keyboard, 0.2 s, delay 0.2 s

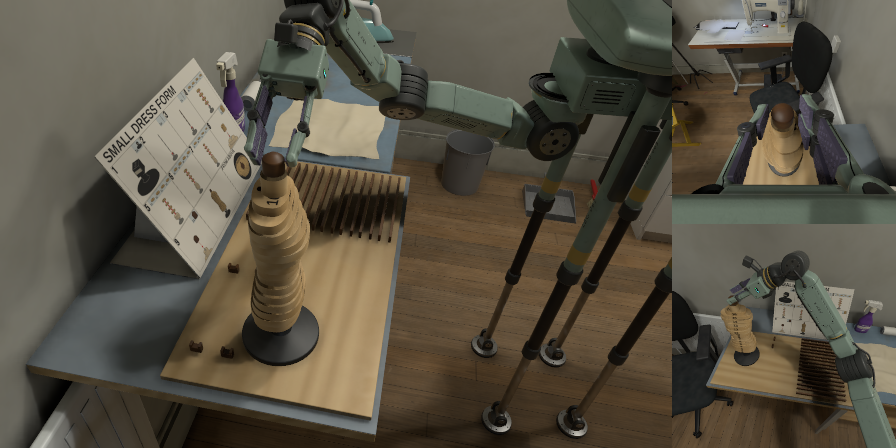R -65 367 572, -18 55 -82, -98 1 22, 39. Base. Camera 756, 3 65 76, 100 -4 0

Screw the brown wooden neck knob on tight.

> d1 q3 x12
